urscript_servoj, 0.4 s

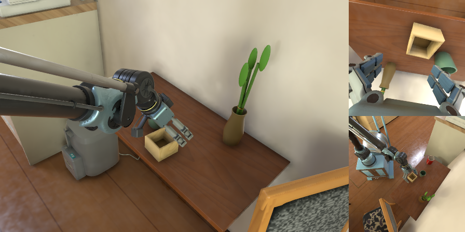R joints -61 11 127 -14 59 25, 635 568 117, 43 35 -83, -64 77 -1, 120. Camera 612 -54 690, 3 77 -64, 100 3 7
servoj([-1.0589, 0.1989, 2.2135, -0.2503, 1.0237, 0.4304])
rq_move(1)

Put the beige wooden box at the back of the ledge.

servoj([-1.1265, 0.1837, 2.2002, -0.2017, 1.1676, 0.4588])
